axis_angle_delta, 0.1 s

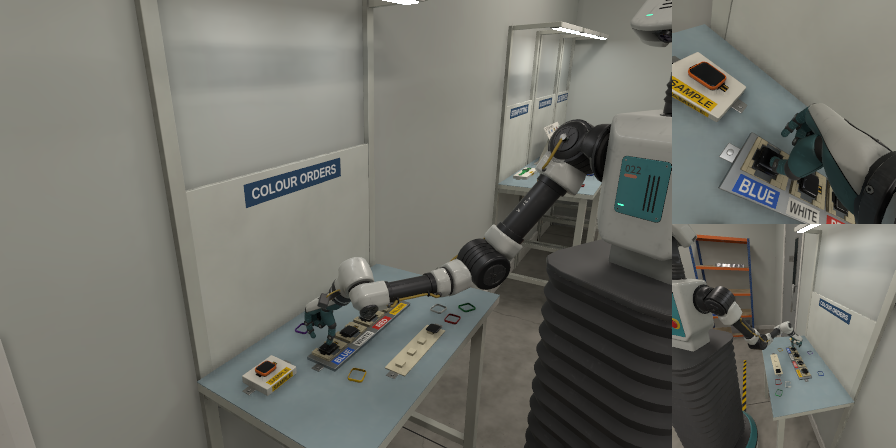R 540 -446 44, 0 1 -100, 49 -87 0, 23, tips 15 20 124, 15 73 126, 6 43 74, -10 41 66, -21 39 59. Base. Camera 887 488 694, -37 -87 -33, -91 41 -4

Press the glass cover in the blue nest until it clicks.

position: 0.1 -0.1 -0.7; rotation: -0.47 -0.87 -0.16 0.1; gripper: 2.3; thumb: 0.0 0.0 0.0; index: 0.0 0.0 0.0; middle: 0.0 0.0 0.0; ring: 0.0 0.0 0.0; little: 0.0 0.0 0.1
base: 0.0 0.0 0.0
